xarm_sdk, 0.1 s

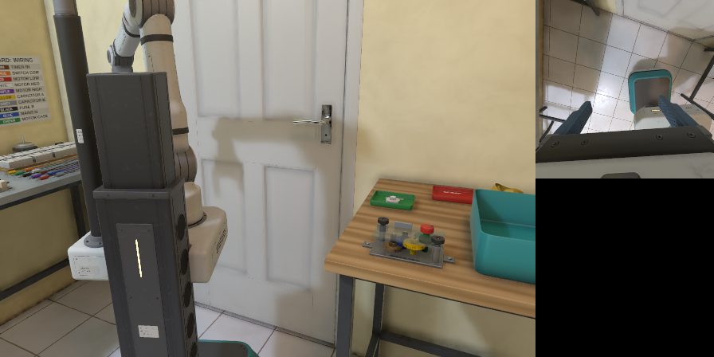R 360 246 1042, 0 0 -100, 0 -100 0, 110. Base. Camera -908 -342 1236, 95 8 -29, 8 -100 -2
arm.set_servo_cartesian([360.4, 246.5, 1041.9, 180.0, 0.1, 0.0])
arm.set_gripper_position(850)
base.move(0.0, 0.0, 0.0)

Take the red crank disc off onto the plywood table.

arm.set_servo_cartesian([361.1, 245.8, 1042.0, 180.0, 0.1, 0.0])
base.move(3.4, 0.1, -2.8)
